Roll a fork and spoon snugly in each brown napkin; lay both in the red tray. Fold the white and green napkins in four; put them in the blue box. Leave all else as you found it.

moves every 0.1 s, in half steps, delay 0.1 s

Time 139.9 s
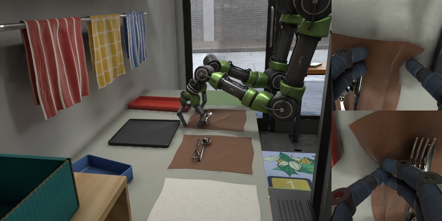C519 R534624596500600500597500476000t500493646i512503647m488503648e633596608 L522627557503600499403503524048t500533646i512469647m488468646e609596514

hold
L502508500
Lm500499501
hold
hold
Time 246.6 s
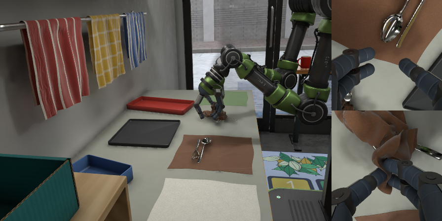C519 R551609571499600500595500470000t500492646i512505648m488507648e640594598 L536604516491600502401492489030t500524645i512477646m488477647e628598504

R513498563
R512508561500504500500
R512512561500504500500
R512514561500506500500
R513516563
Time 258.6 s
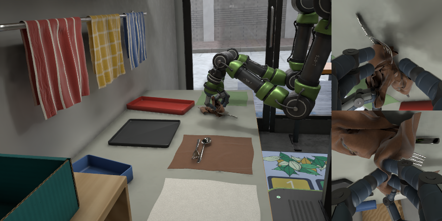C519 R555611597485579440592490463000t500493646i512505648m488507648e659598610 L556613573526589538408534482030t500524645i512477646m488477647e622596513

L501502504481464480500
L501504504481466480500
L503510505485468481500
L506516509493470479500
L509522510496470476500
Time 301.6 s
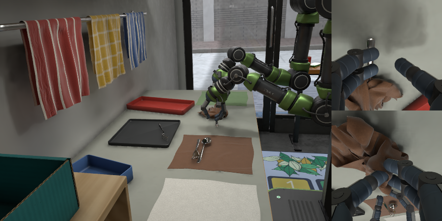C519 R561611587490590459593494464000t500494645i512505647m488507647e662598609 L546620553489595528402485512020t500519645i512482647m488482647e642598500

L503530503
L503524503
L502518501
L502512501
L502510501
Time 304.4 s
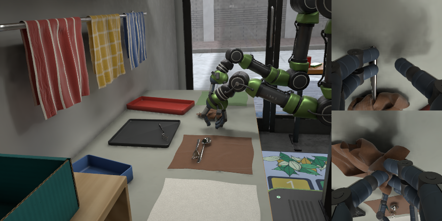C519 R558613588490590459594495466000t500494645i512505647m488507647e660598609 L545626547489595528402485513020t500519645i512482646m488482647e645598499

R495504503 L500510484
R495506503 L500510484
R495506505500498502500 L500510484
R497506505 L500510482
R497506505 L500510482
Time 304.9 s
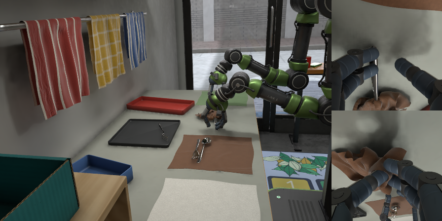C519 R557614589490590459594495466000t500494645i512505647m488507647e659598609 L544626544489595528402485513020t500519645i512482647m488482647e646598499

R497506505 L500510482
R497504505 L501510485
R497502507 L502512489
R500502508 L503514495
R502502508 L502512500i500496501
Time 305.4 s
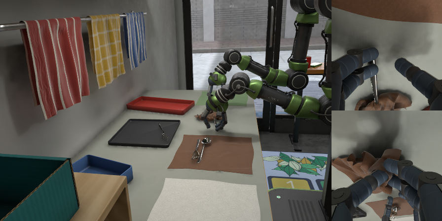C519 R556615589489590459594496467000t500494645i512505647m488507647e659598609 L544626540489596527402485513020t500519645i512480647m488482647e647598499

hold
hold
L502512500i500496502
Li500497502
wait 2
R500498500 L500502500t500501500i500496502m500499500
R499496496 L500490498t500502500i500495502m500498500
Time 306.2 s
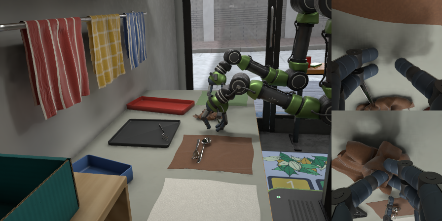C519 R556615590489590459594496467000t500494645i512505647m488507647e659598609 L544626540489596528402485513020t500519645i512481646m488482647e647598499

R498494492 L500480498i500494502
R500494492 L504472499500498500500t500502500m500498500
R500490490 L513470503499492494500i500500499m500498500
R500486490 L522472505497484486500t500502500i500502499m500498500
R497484486 L529474508496478482500
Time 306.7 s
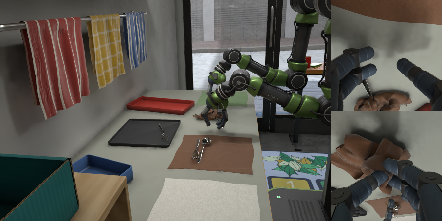C519 R556613588489590459594496467000t500494645i512505647m488507647e658598609 L545622540490596527401487510026t500521645i512477648m488480647e646598499

R495484487 L530476505493476481500t500502500m500498500
R494484485 L532474505493476481500i500500499
R495484487 L532474505493476479500i500499499m500498500
R495484487 L532476507495476479500t500501500m500499500
R495484487 L530476507495476479500i500499500
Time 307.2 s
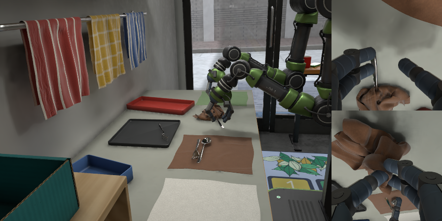C519 R554609585489591459594496467000t500494645i512505647m488507647e655598608 L551616540499598522400500494029t500524645i512478646m488477647e642598500

R496488491 L522484505
R499494496 L513492503
hold
hold
hold
hold
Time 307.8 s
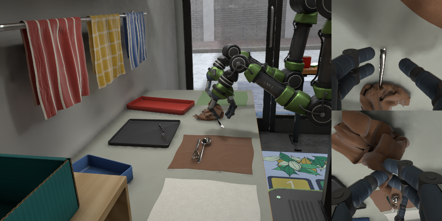C519 R553607583489591459594496467000t500494645i512505647m488507647e653597608 L554614540505598520401508485030t500524645i512477647m488477647e639598502

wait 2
Lt500503501i500497501m500497501
Lt500516504i500484504m500483504
Lt500531504i500468504m500468504
Lt500541501i500456500m500456500
Lt500537497i500466497m500466497
Lt500524495i500476495m500476495
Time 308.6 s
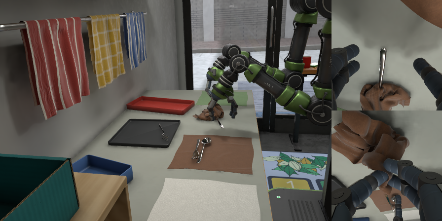C519 R553607583489591459594496467000t500494645i512505647m488507647e653597608 L554614540505598520401508485084t500551650i512450651m488450651e638598502

Li500489497
hold
Lt500501500i500500499m500499500
L503502503t500491500i500510500m500509500
L504502507498498500500t500487500i500512500m500512500
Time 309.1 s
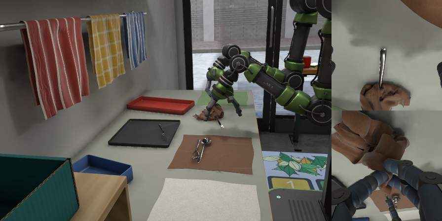C519 R553607583489591459594496467000t500494645i512505647m488507647e653597608 L554614540505598520401508485126t500575645i512426647m488426647e638598502

L502502510i500511500
L503502512t500489499i500511499m500510499
L503502512499500502500t500488500i500511500m500511500
L503504512t500488500i500511500m500511500
L502504510499500502500t500487500i500512500m500512500
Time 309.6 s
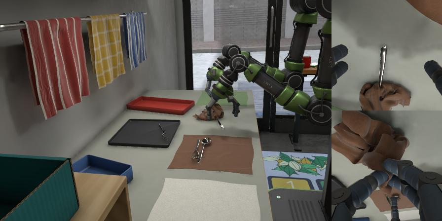C519 R553607583489591459594496467000t500494645i512505647m488507647e653597608 L554614542504598520402507484093t500555645i512446647m488445647e638598502

L502504510t500488495i500512496m500511498
L503504512497500503500t500488490i500512492m500511493
L503504512t500487485i500513485m500512488
L503504512t500488488i500511487m500512486
L503502512498498500500t500489493i500510492m500511490
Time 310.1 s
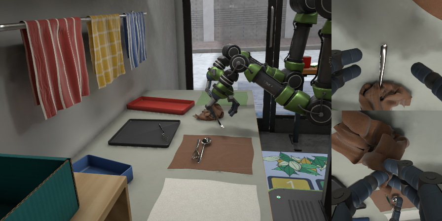C519 R553607583489591459594496467000t500494645i512505647m488507647e653597608 L554615544503598518401505484054t500536634i512465636m488463638e638598502

L503502512t500489497i500510496m500511494
L502502510499498502500t500494499i500510499m500510498
L502504510499500502500t500494499i500506499m500506499
L502504510499500502500t500495500i500505500m500505500
L503504512499500502500t500499500i500501500m500501500
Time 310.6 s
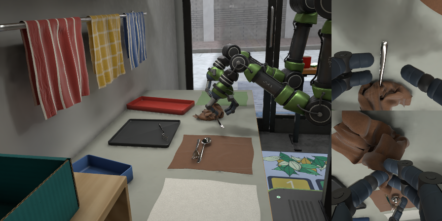C519 R553607583489591459594496467000t500494645i512505647m488507647e653597608 L555615545501599517401504483029t500524629i512478630m488477630e638598502

L503502512t500496498i500503499m500503499
L503502512499500502500t500498500i500502500m500503500
L503502512t500496498i500503499m500503499
L503504512497500503500t500493497i500505498m500505498
L503504512t500499500i500501500m500501500
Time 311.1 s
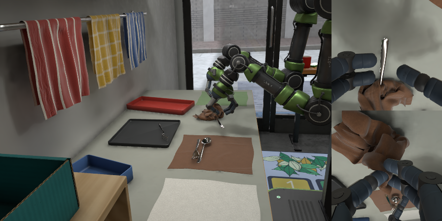C519 R553607583489591459594496467000t500494645i512505647m488507647e653597608 L555615547500599516401503483021t500519628i512481630m488480630e638598502

L502504510t500502502i500499501m500500501
L502504510498498500500
L502502510
L503502512499498502500
L503502512499500502500
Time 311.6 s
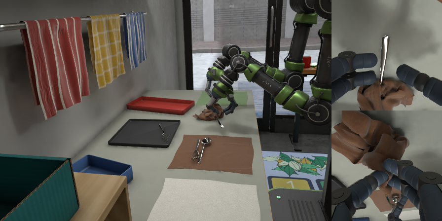C519 R553607583489591459594496467000t500494645i512505647m488507647e653597608 L555616549499599515402502482021t500520629i512481630m488481630e637598503

L505504511499500502500
L502506510
L502508510
L502510508498500500500
L502510508
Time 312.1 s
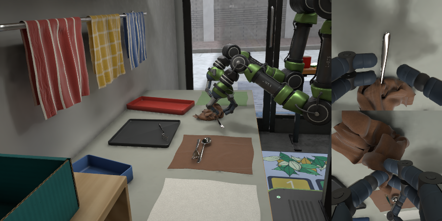C519 R553607583489591459594496467000t500494645i512505647m488507647e653597608 L555617551498599514402500482021t500520630i512481630m488481630e637598503

L502512508
L502512508
L502512508
L502512508
L502512508
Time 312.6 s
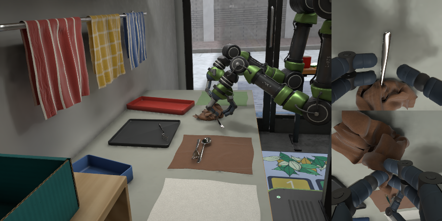C519 R553607583489591459594496467000t500494645i512505647m488507647e653597608 L555619552498599513402500482021t500520630i512481630m488481630e637598503

L502512508
L502510508
L502512508
L502512508
L502512508
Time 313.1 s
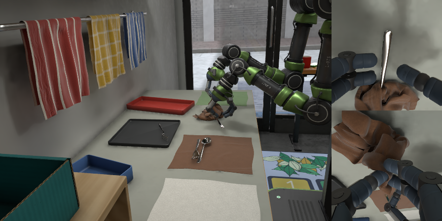C519 R553607583489591459594496467000t500494645i512505647m488507647e653597608 L555621553498599513402500482021t500520630i512481630m488481630e637598503

L502510510
L502510510
L502510508
hold
hold
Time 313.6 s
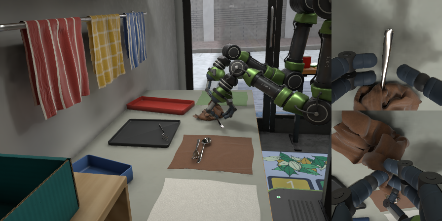C519 R553607583489591459594496467000t500494645i512505647m488507647e653597608 L555623554498599513402500482021t500520630i512481630m488481630e637598503

hold
hold
L501508506
L500514508
L499518513
L499520513
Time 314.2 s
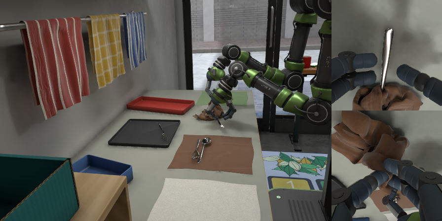C519 R553607583489591459594496467000t500494645i512505647m488507647e653597608 L555624555498599513402500482021t500520630i512481630m488481630e637598503

L499520513
L500520510
L500518508
L501516506
L503514503
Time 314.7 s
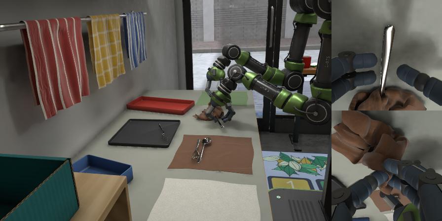C519 R553607583489591459594496467000t500494645i512505647m488507647e653597608 L554628557498599513402500482021t500520630i512481630m488481630e637598503

L502510501
L502510501
L502510501
hold
L502506501
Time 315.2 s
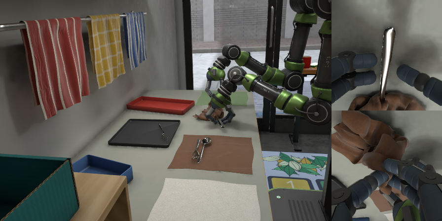C519 R553607583489591459594496467000t500494645i512505647m488507647e653597608 L554630557498599513402500482021t500520630i512481630m488481630e637598503

hold
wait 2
Lt500496500i500504500m500504500
Lt500495500i500505500m500505500
Lt500495500
L503502503t500495500i500505500m500505500
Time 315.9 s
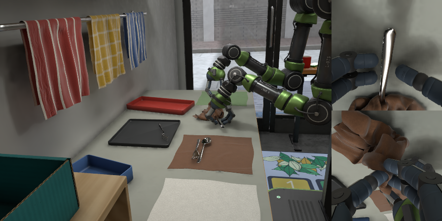C519 R553607583489591459594496467000t500494645i512505647m488507647e653597608 L554631557498599513402500482017t500517630i512483630m488484631e638598503

Lt500495500i500505500m500505500
Lt500495500i500505500m500505500
Lt500495500i500505500m500505500
Lt500495500i500505500m500505500
Lt500499500i500502500m500501500
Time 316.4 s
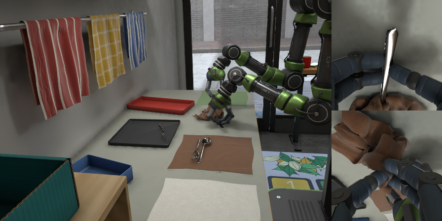C519 R553607583489591459594496467000t500494645i512505647m488507647e653597608 L554631557498599513402500482003t500510630i512490631m488490631e638598503

L502502501t500499499i500501499m500501499
L502504501t500497497i500502498m500502498
hold
Lt500496498i500503498m500504498
hold
